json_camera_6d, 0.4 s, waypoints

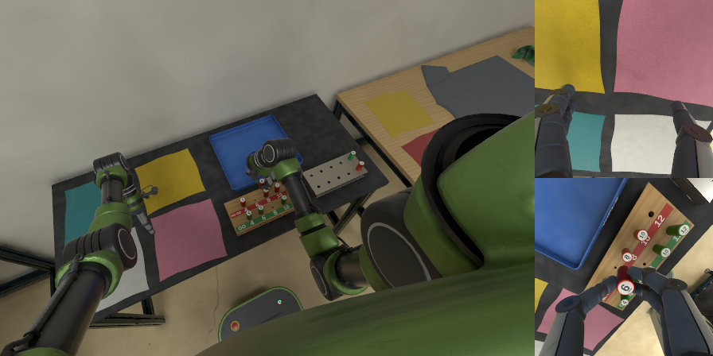R -21 16 908, 4 52 85, 90 35 -26, 12, tips 0 -16 144, 12 14 146, -12 13 146. L -445 133 918, 0 50 86, 43 78 -45, 126, tips 0 75 145, 12 -74 147, -12 -74 147. Base. Camera 945, 0 -50 -86
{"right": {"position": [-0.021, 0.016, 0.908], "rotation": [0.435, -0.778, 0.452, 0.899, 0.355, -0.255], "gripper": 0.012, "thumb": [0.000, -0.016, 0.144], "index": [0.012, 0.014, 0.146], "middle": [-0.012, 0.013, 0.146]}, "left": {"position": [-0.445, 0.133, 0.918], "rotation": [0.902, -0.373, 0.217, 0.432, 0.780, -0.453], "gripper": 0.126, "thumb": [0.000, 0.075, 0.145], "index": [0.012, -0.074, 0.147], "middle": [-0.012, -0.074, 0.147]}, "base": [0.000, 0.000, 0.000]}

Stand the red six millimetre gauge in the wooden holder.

{"right": {"position": [-0.052, 0.047, 0.931], "rotation": [0.433, -0.777, 0.457, 0.901, 0.375, -0.217], "gripper": 0.000, "thumb": [0.000, -0.003, 0.139], "index": [0.012, 0.001, 0.141], "middle": [-0.012, 0.003, 0.142]}, "left": {"position": [-0.445, 0.132, 0.918], "rotation": [0.902, -0.373, 0.217, 0.432, 0.781, -0.452], "gripper": 0.126, "thumb": [0.000, 0.075, 0.145], "index": [0.012, -0.074, 0.147], "middle": [-0.012, -0.074, 0.147]}, "base": [0.000, 0.000, 0.000]}
